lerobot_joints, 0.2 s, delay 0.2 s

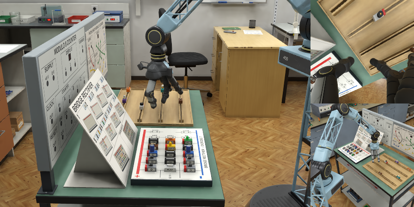R joints -17 50 -31 98 35 43 109, 750 -67 104, -1 0 -100, -77 -64 1, 45, tips 0 -36 176, 30 124 157, 0 33 178, -30 122 159. Torso joints 620. Camera 1096 1321 630, -22 -91 -35, -97 23 -1
{"j1.pos": -16.6, "j2.pos": 49.6, "j3.pos": -31.1, "j4.pos": 97.8, "j5.pos": 34.5, "j6.pos": 43.3, "j7.pos": 108.9, "grip.pos": 30, "thumb_x.pos": 0.0, "thumb_y.pos": -35.5, "thumb_z.pos": 175.8, "index_x.pos": 30.3, "index_y.pos": 124.0, "index_z.pos": 157.2, "middle_x.pos": 0.0, "middle_y.pos": 32.8, "middle_z.pos": 177.9, "ring_x.pos": -30.3, "ring_y.pos": 122.2, "ring_z.pos": 159.2, "t1.pos": 619.7}

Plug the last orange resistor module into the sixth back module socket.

{"j1.pos": -9.8, "j2.pos": 53.6, "j3.pos": -35.0, "j4.pos": 91.8, "j5.pos": 37.9, "j6.pos": 47.5, "j7.pos": 117.4, "grip.pos": 30, "thumb_x.pos": 0.0, "thumb_y.pos": -35.3, "thumb_z.pos": 175.8, "index_x.pos": 30.3, "index_y.pos": 124.4, "index_z.pos": 156.9, "middle_x.pos": 0.0, "middle_y.pos": 32.6, "middle_z.pos": 178.0, "ring_x.pos": -30.3, "ring_y.pos": 125.2, "ring_z.pos": 156.4, "t1.pos": 619.7}
